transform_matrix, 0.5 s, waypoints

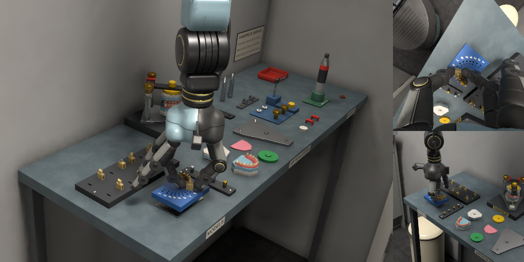R 477 312 57, 0 -1 -100, 63 78 -1, 14, tips 0 -20 175, 30 105 172, 0 17 178, -30 99 175. Camera -159 841 589, 68 -57 -45, -60 -79 9
matrix: -0.780 0.626 0.000 0.477 0.626 0.780 -0.008 0.312 -0.005 -0.006 -1.000 0.057; gripper: 0.014; thumb: 0.000 -0.020 0.175; index: 0.030 0.105 0.172; middle: 0.000 0.017 0.178; ring: -0.030 0.099 0.175

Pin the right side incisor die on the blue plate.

matrix: -0.779 0.627 -0.002 0.477 0.627 0.779 -0.010 0.313 -0.005 -0.008 -1.000 0.066; gripper: 0.022; thumb: 0.000 -0.025 0.175; middle: 0.000 0.020 0.177; ring: -0.030 0.101 0.174
